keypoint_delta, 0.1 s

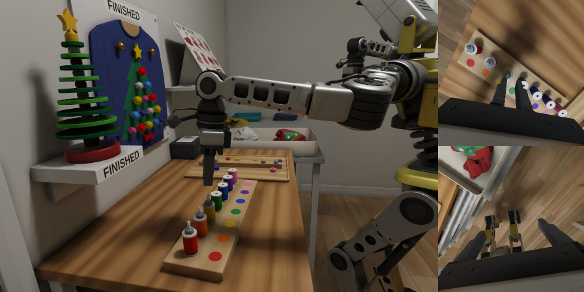R 595 111 1134, 0 100 0, 82 0 58, 110. L -38 225 533, -12 99 -1, -11 0 99, 19. Base. Camera 356, -1 27 96, 100 5 0

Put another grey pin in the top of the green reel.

R500500500 L501481540 B500500500
